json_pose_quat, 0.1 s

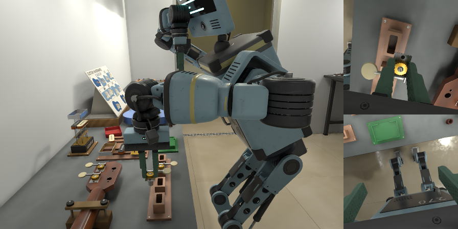R 298 17 339, 0 0 -100, 0 -100 0, 110. L 421 472 111, 0 0 -100, 100 -3 0, 19. Base. Camera 376 1026 430, -3 -96 -28, -100 4 -4
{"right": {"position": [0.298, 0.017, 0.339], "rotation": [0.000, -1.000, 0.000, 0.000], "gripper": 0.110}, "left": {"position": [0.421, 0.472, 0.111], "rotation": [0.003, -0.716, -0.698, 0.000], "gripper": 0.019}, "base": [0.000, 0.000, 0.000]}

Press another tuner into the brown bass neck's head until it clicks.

{"right": {"position": [0.299, 0.016, 0.339]}, "left": {"position": [0.464, 0.446, 0.115], "gripper": 0.000}}
